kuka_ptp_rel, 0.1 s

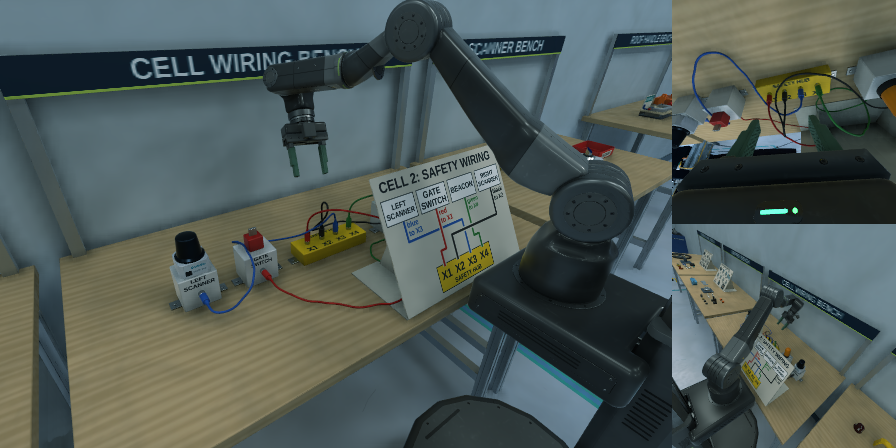R joints -22 61 40 19 104 33, 616 232 195, -50 14 -85, -19 -98 -5, 69. Torso joints 544. Base. Camera -136 704 553, 69 -51 -51, -59 -81 2

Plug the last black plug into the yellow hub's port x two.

PTP_REL {A1 -0.30, A2 -0.34, A3 -0.49, A4 -1.05, A5 0.31, A6 -0.27}
GRIP(74.2)
